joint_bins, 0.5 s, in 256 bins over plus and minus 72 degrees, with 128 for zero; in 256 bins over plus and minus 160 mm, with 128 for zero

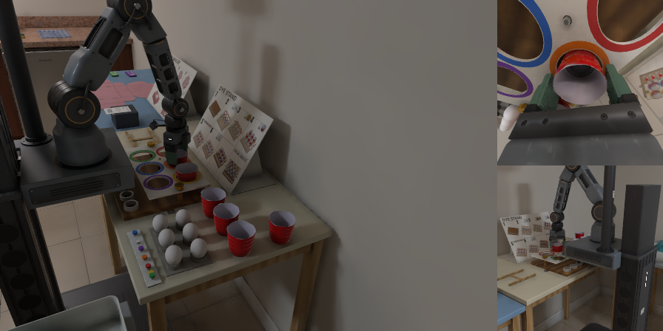R joints -10 29 135 -1 16 55, 364 52 90, 0 0 -100, 70 71 -1, 73. Torso joints 594. Base. Camera 17 -1050 705, 44 75 -49, 88 -48 6

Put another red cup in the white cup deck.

128 130 128 130 126 126 247 128 128 128 128
